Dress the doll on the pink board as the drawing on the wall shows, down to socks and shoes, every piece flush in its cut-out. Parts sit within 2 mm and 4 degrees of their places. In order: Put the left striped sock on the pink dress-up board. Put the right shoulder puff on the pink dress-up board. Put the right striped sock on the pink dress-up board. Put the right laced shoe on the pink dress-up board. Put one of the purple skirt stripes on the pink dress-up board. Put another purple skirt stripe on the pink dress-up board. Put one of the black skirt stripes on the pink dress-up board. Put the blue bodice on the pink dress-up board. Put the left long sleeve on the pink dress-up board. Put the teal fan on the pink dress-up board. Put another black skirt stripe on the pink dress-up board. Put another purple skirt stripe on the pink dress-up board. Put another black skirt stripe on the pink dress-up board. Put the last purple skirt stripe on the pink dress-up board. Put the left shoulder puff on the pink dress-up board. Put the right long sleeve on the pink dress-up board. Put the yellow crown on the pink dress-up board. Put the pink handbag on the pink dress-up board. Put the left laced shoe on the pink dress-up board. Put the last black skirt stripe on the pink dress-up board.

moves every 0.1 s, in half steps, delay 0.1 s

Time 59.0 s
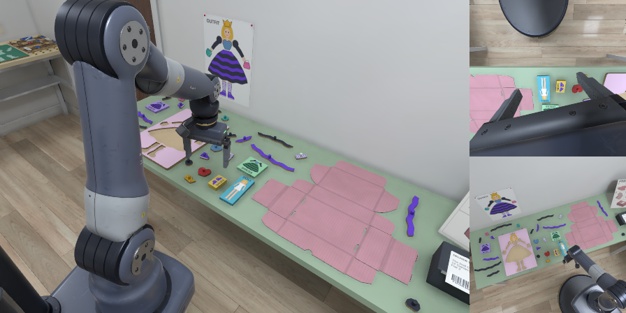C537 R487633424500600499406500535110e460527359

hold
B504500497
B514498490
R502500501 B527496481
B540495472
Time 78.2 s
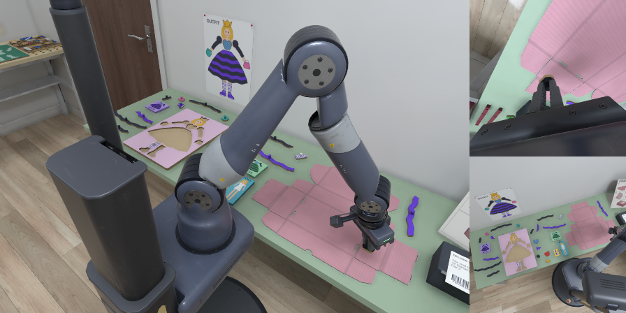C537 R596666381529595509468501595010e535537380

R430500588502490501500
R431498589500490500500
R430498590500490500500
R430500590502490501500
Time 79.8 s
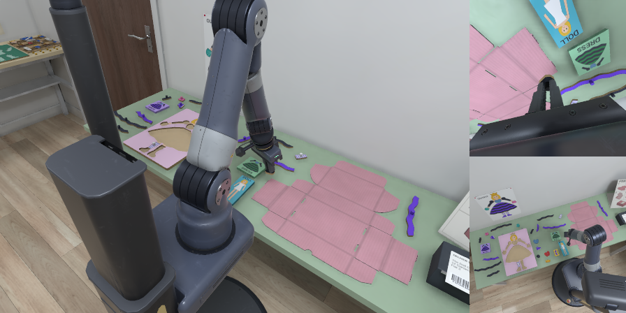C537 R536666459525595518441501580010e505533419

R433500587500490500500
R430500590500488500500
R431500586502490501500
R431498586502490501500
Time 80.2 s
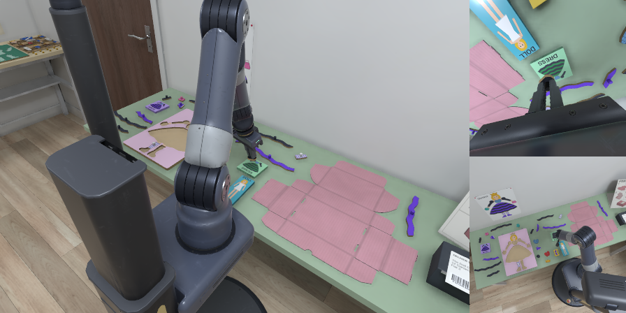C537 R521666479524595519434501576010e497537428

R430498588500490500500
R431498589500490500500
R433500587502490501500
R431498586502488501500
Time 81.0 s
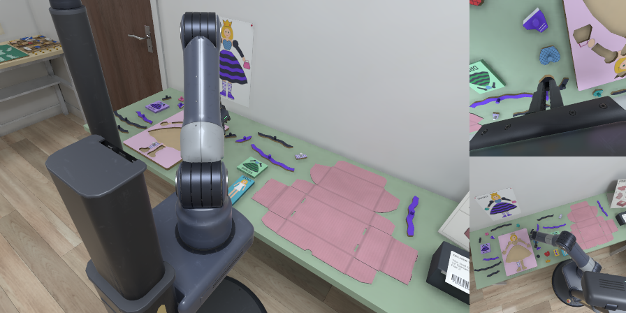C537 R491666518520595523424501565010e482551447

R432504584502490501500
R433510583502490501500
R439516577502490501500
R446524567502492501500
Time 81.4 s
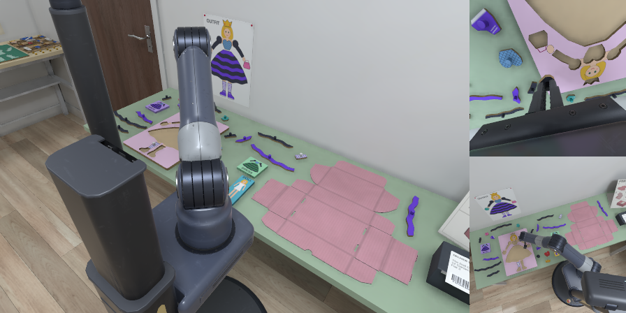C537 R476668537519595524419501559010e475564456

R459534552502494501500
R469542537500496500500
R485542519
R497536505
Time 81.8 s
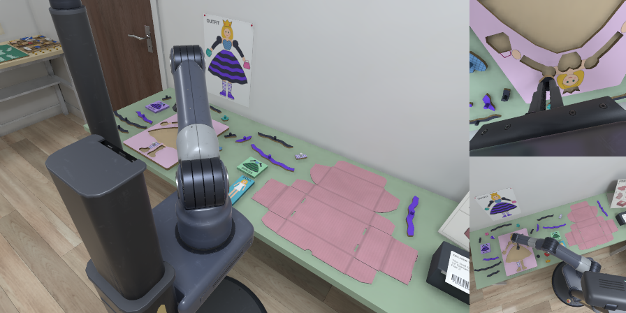C537 R468676548518595524417501556010e471576463

R501522498
R501504498502498501500
R499498497
R499498497500500500500
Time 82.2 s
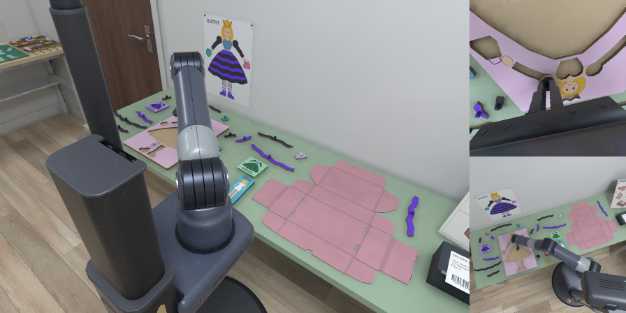C537 R468680548517595525416500555010e471578464

hold
R501498498
R503500499
R504502501
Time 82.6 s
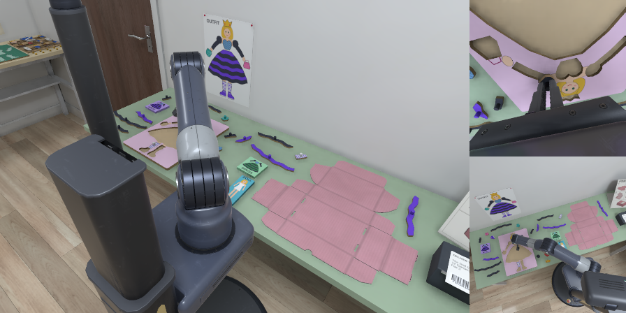C537 R468680548517595525417501555010e471578464

R503502499499500497500
R501502498
R498504499
R501506498
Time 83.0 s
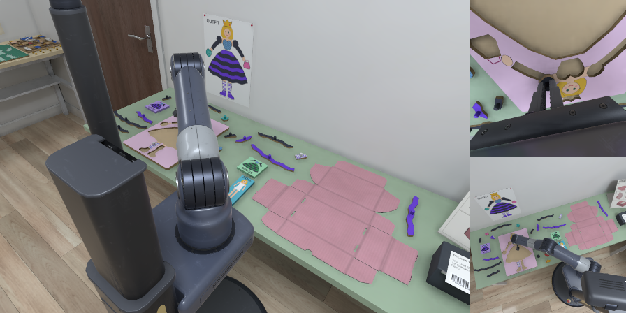C537 R468682548518595524417502555010e471579464

R501508498502500501500
R501510498
hold
hold
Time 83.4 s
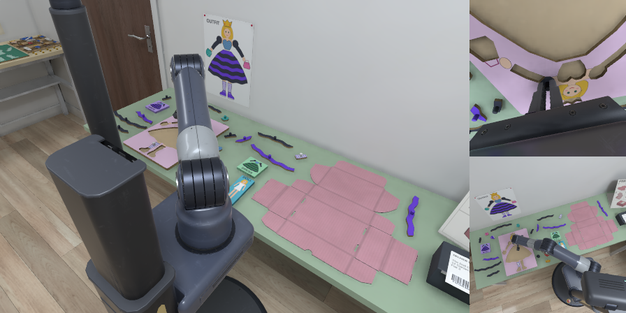C537 R468683548518595525417501555010e471580465

R500500500500500500514
hold
hold
hold
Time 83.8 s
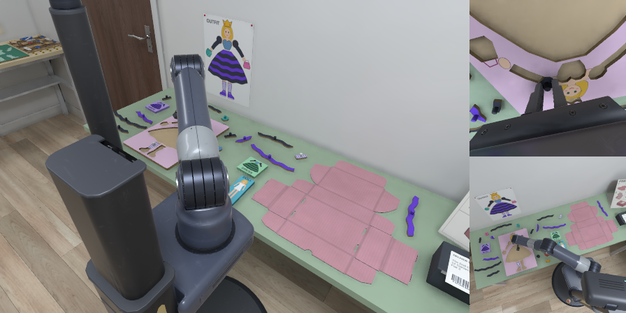C537 R468683549518595525417501555024e471580465

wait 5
R501498496
R502498494
hold
hold
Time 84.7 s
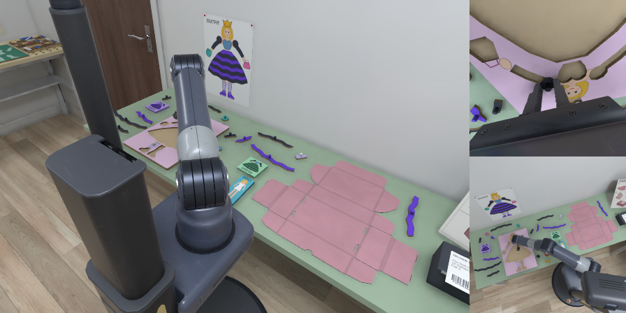C537 R468683548518595525417501555024e471580465

hold
R504476498
R509454494500496500500
R530448484499482497500
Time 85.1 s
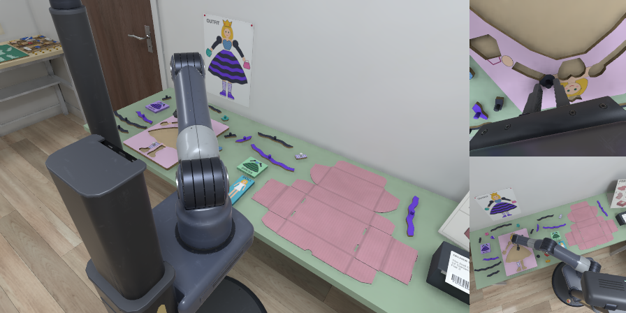C537 R469679548518595525416501554024e472576463

R551456475501470496500
R573468468499458494500
R587480463498448492500
R594490458498444492500
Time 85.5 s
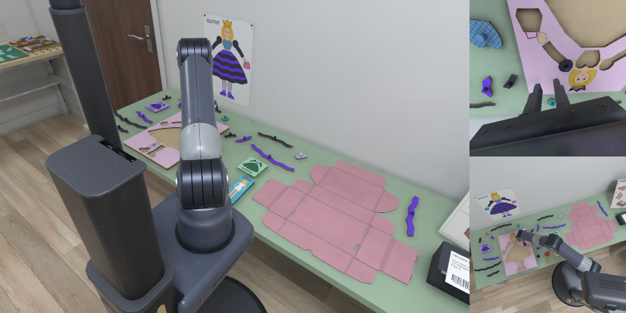C537 R483672541513595529404506526024e481564457

R597494458498442492500
R596498459497442491500
R594498458494444491500
R596498457494444491500
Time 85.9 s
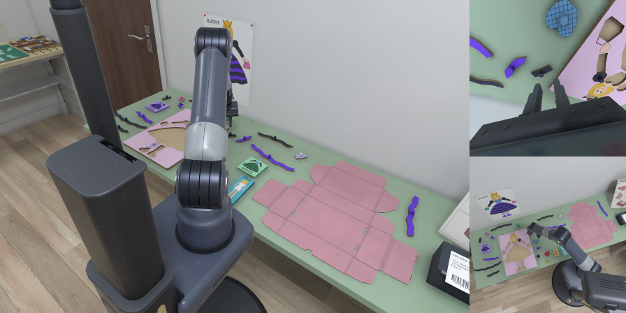C537 R504671532506595531402511484024e494557453

R598498456494440491500
R597498458492440490500
R596500457492442490500
R598498456492442490500
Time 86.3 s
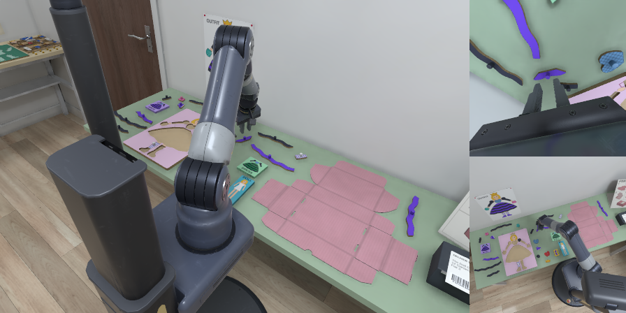C537 R525671523498596527419515443024e508556449

R596498457491442489500
R594498458490442490500
R594500458490444490500
R597498458488444489500
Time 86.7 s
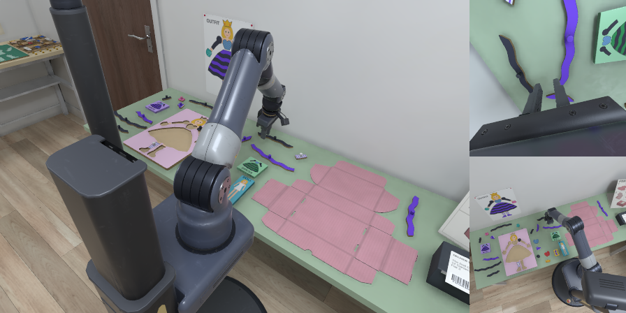C537 R546671514495598518452513413024e520558446

R594498458488444489500
R592500459487446491500
R589502459487448491500
R580508465487454491500
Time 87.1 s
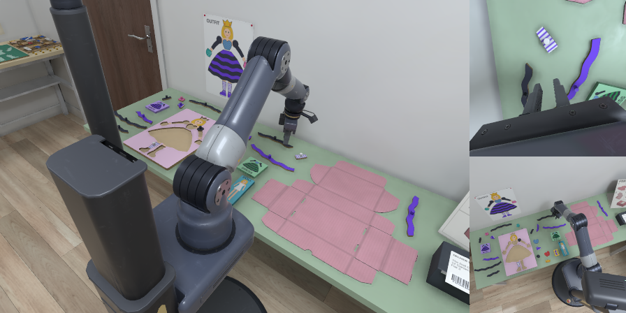C537 R566672505496600507491506401024e530563444

R569514470490460490500
R550524476493470493500
R534528482493480495500
R518520491497490498500
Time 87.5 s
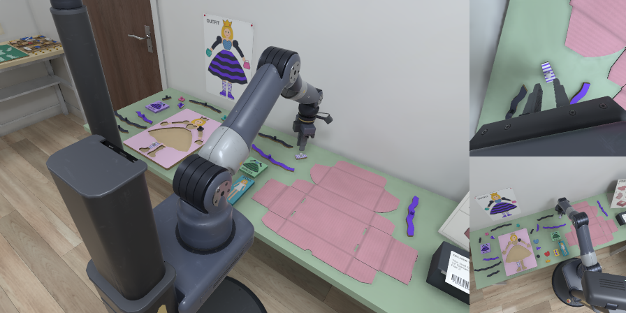C537 R578677500500600499515499401024e536569445

hold
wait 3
R498498499
hold
R498498499
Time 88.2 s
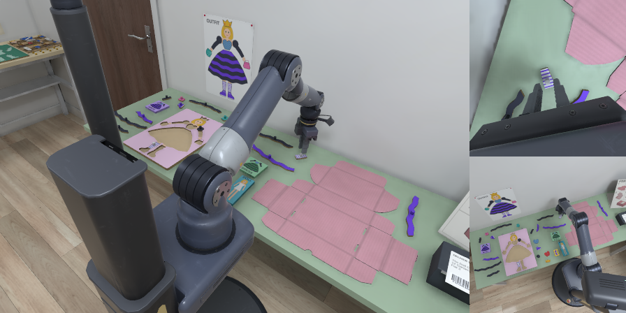C537 R579678500500600499517499401024e536570445

R498500499
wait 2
R498510499
R500524500
R501530498
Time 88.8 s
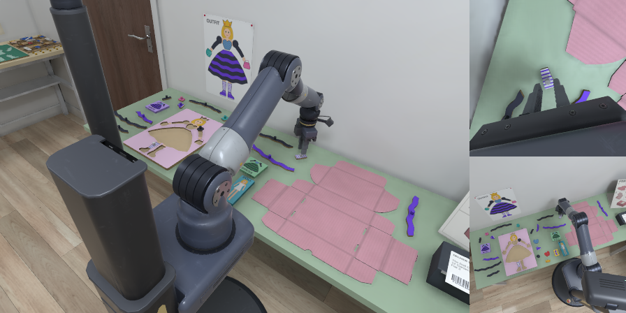C537 R579681500500600499517499401024e537572446

R501526498
R499518497
R498508499
hold
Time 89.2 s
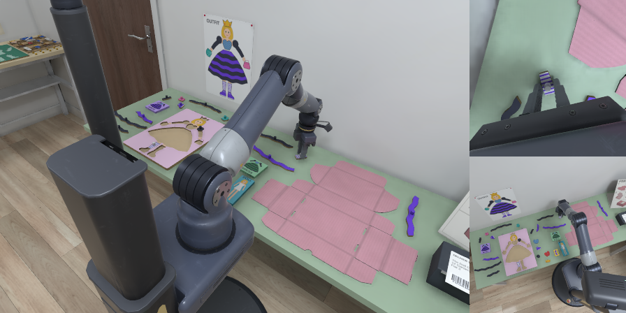C537 R579685500500600499517499401024e537574447

hold
R501500498500500500476
hold
hold
hold
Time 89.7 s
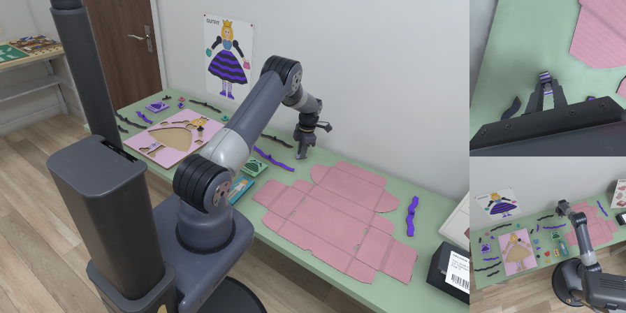C537 R579685500500600499517499401012e538575447

hold
hold
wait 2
R497474498
R491452499500502500500
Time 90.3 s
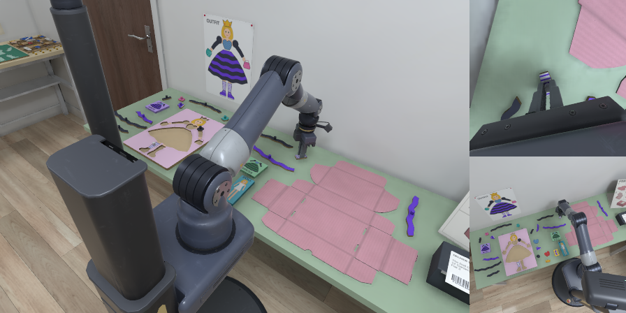C537 R579685500500600499516499401010e537573447

R471442500500512500500
R447448500500524500500
R420456503500536500500
R404468502499544502500
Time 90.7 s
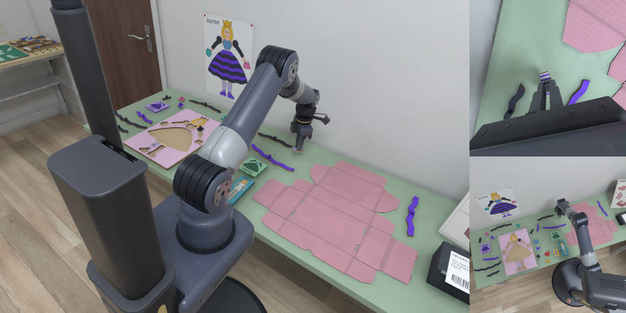C537 R571673500501600499504499400010e529563445

R396482503499548502500
R393492504500548500500
R391498503500548500500
R391498503502548501500
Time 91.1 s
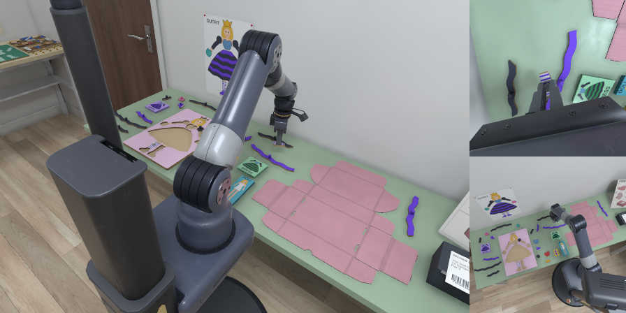C537 R548670502501600499468499405010e517555445

R391498503501550503500
R391498503499550502500
R391498503500550500500
R391498503502552501500
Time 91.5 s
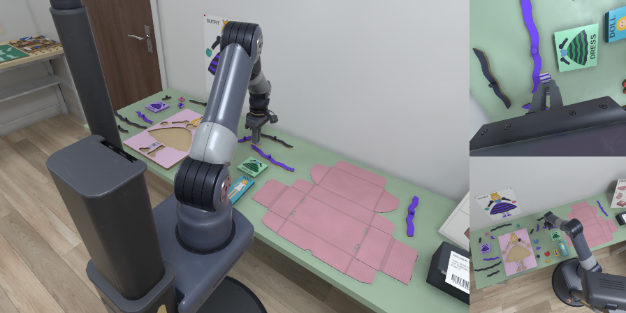C537 R524670503500600498436499423010e505551446

R391498503501550503500
R391498503499550502500
R393498504500550500500
R391498503502550501500
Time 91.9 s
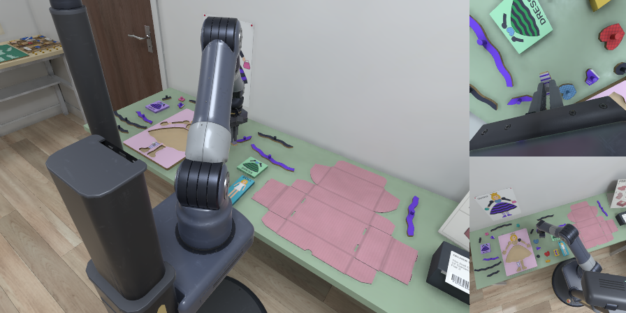C537 R500670504500600498412499452010e492550446

R391498503502550501500
R391500503499550502500
R392500501499550502500
R391498503500552500500
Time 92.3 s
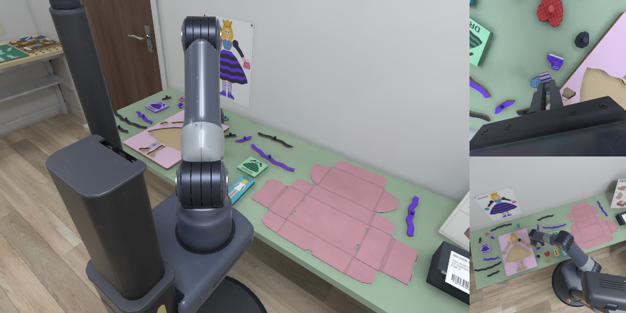C537 R476670505500600499401500488010e480551447

R391496503500550500500
R393498504502550501500
R394500502502550501500
R397502502499548502500
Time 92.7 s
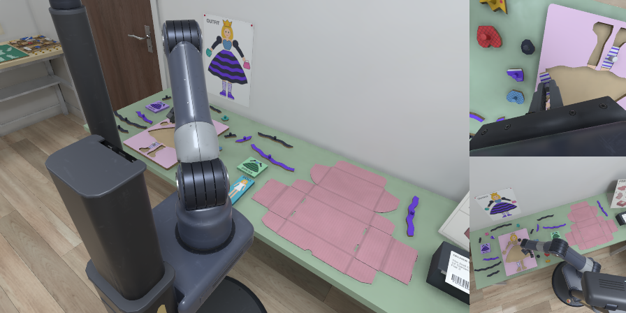C537 R453670507501600499403501526010e468554447

R404508502499544502500
R416516502500540500500
R433528502502532501500
R451534500502522501500
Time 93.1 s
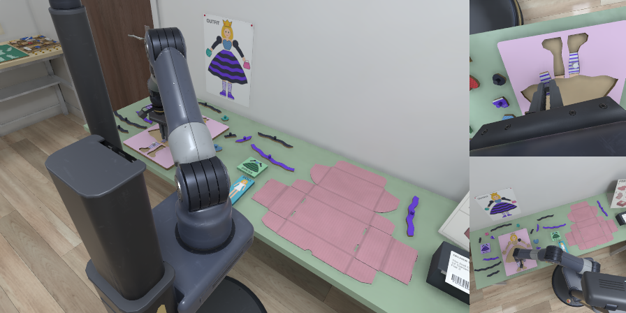C537 R432673508501600499416501554010e457561449

R474538499500512500500
R494534498500504500500
R501522498
hold
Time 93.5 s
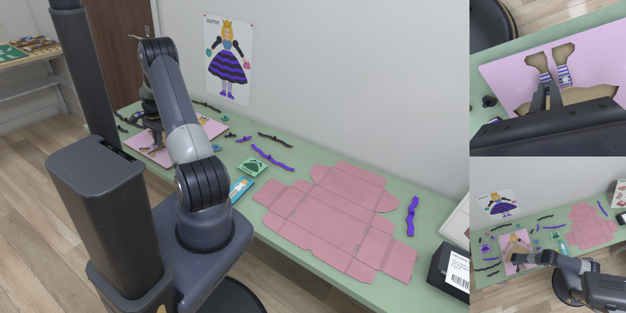C537 R428681508501600499421501561010e454566451

hold
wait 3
R503498499
hold
hold
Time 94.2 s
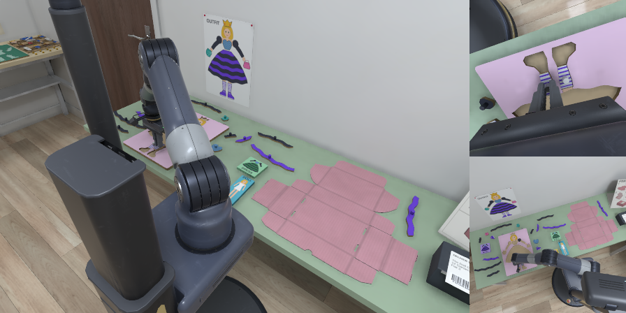C537 R428681508501600499421501561010e454566451

hold
R501500498
R501500498500502500500
R502502497
R501502498
R501506498
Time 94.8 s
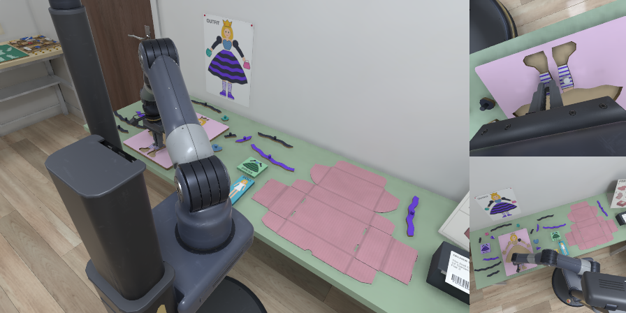C537 R428682508501600499421501562010e454566451

R501508498
R501508498
R501508498
R501504498
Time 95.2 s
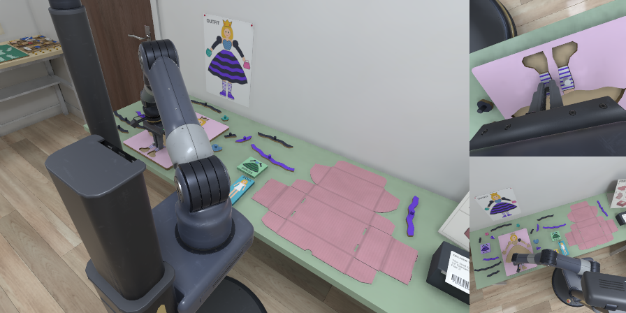C537 R428684508501600499421501561010e454567452

hold
hold
R501500498501500498514
hold
hold
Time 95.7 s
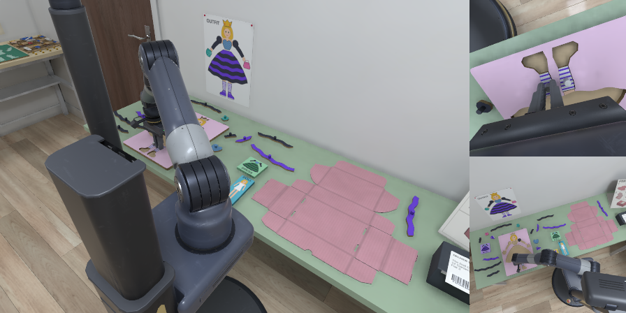C537 R428684508501600499421501561020e454567452

hold
hold
hold
R502476497
R508456496
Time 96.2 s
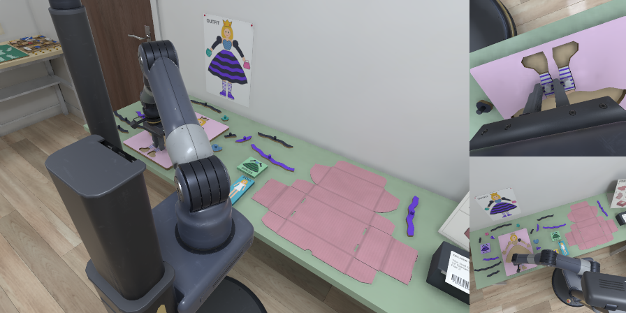C537 R428682508501600499421502561024e454566451

R529454493502496501500
R554462489499492502500
R575472484499490502500
R589482481500488500500
